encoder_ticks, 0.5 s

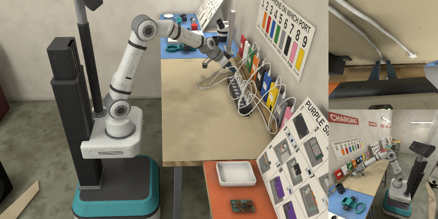R joints -24 19 101 -41 19 -130, 683 229 16, 72 9 -68, -14 99 -1, 18. Torso joints 236. Base. Camera 280 -1175 772, 1 81 -59, 100 -2 -1
1772,2267,3195,1581,2263,573,18,236,0,0,2048

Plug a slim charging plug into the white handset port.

1772,2259,3190,1604,2273,549,0,236,0,0,2048
